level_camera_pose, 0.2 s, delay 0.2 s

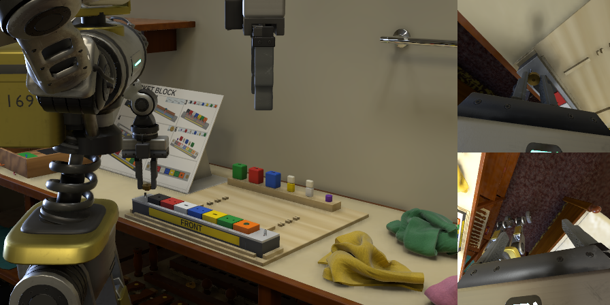R 40 132 834, 0 100 0, 0 0 -100, 110. L -208 494 1640, 1 100 -1, 100 -1 -7, 23. Base. Camera 1361, 0 24 97, 100 0 0
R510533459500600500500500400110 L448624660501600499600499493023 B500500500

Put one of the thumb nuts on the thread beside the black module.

L447624660500600499600500495018
